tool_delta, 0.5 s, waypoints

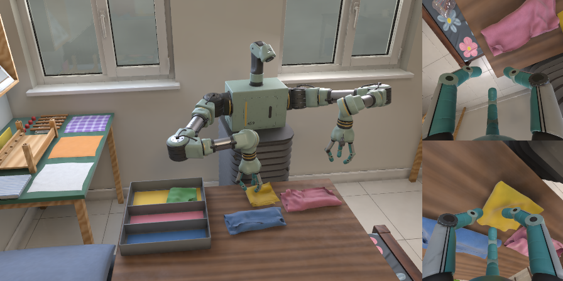R 160 908 1283, 10 100 2, 98 -10 15, 40, tips 0 -28 146, 24 14 147, -24 14 147. L 530 783 1309, 0 100 0, -99 0 -17, 46, tips 0 31 147, 27 -15 147, -27 -16 147. Base. Camera 973, -1 47 88, 100 2 0

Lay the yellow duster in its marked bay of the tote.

R501497547500500501499t500500500i500500500m500500500 L500500500500500500501t500500500i499500500m500500500 B500500500
